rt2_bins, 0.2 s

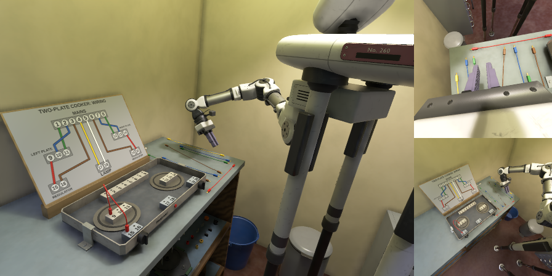R 647 58 101, -61 -29 -74, -51 86 8, 16. Base. Camera -231 710 539, 77 -53 -35, -53 -84 9

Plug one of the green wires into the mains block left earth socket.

0 129 110 111 116 129 124 217 128 128 128
